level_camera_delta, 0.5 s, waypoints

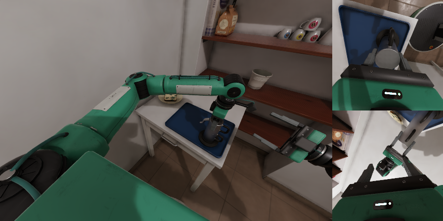R 369 328 258, -64 0 77, -55 70 -46, 86. L 239 421 346, 1 100 0, -60 0 -80, 61. Base. Camera 560, 0 69 72, 100 0 0

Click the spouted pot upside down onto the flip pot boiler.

R500500500500499500500 L500501500500500501527 B500500500
